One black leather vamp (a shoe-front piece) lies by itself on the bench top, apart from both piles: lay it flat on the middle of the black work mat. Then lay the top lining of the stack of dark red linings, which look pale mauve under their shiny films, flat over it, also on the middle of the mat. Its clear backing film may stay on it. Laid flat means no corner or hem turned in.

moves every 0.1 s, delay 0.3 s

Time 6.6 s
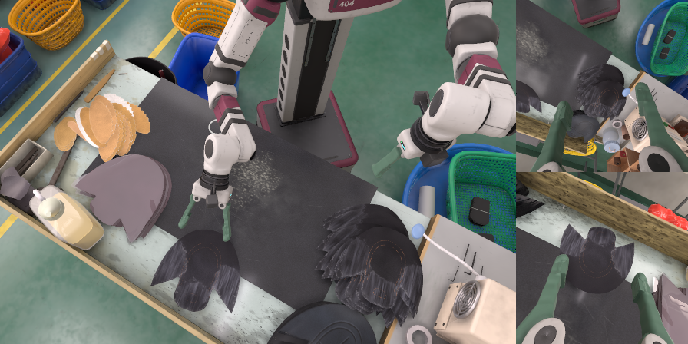C568 R465727302478565427404500529100e474703403 L573676325500600500597500524100e601639375

R502520491
R502525489500501500500
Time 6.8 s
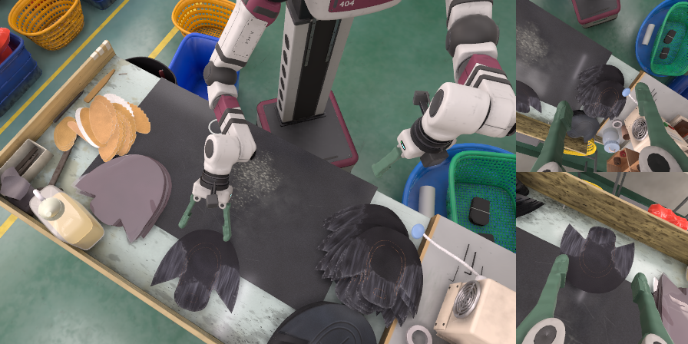C568 R465727302478565427404500529100e474703403 L573676325500600500597500524100e601639375

R502527490
R501525494
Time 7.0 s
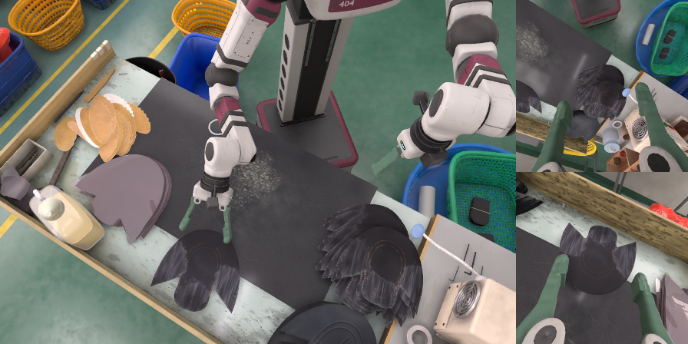C568 R465730301478565427404500529100e475703402 L573676325500600500597500524100e601639375

R501520498
R501510500499500499500
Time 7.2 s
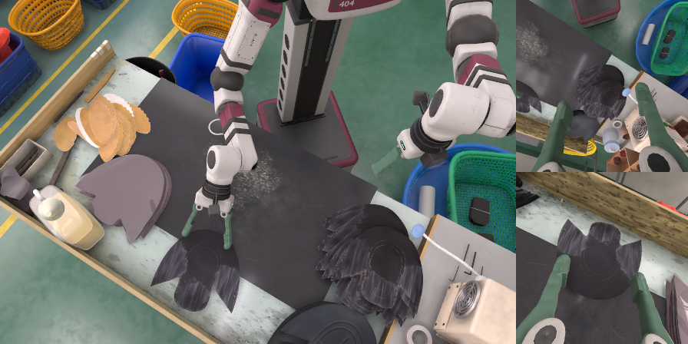C568 R465736299477565428405500530093e479704400 L573676325500600500597500524100e601640375

hold
hold
